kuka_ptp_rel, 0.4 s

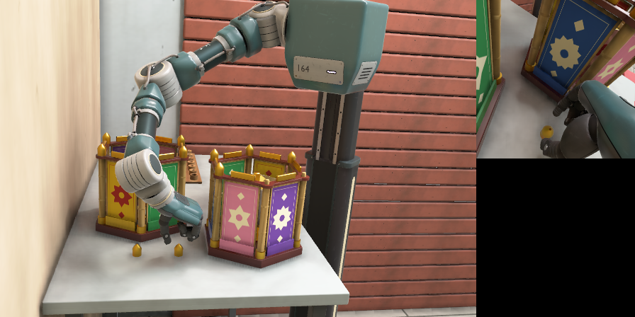R joints 59 25 -88 64 101 -93 -107, 443 -109 35, -14 -21 -97, -85 52 0, 22, tips 15 21 124, 15 73 125, 7 43 74, -10 40 66, -22 39 59. Torso joints 775. Base. Camera 1175 546 514, -79 -55 -28, -59 81 7

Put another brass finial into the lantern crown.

PTP_REL {A1 -0.05, A2 -0.23, A3 0.03, A4 -0.22, A5 -0.05, A6 0.02, A7 0.00}
GRIP(22.5)
